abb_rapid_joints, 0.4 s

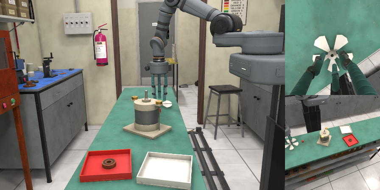R joints 52 -13 53 108 -6 23 135, 434 -349 905, -1 0 -100, 0 -100 0, 44. Torso joints 885. Base. Camera 458 898 1232, 5 -97 -24, -100 -5 -3
MoveAbsJ [51.8,-12.6,52.6,108.3,-6.1,22.5,135.5], vmax, fine, tool0;
g_MoveTo 44.3;
Set_torso [885.2];
Set_base [0.0,0.0,0.0];

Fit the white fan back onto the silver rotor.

MoveAbsJ [51.3,-12.2,55.8,107.4,-5.4,19.9,136.7], vmax, fine, tool0;
Set_base [0.0,-0.2,0.0];
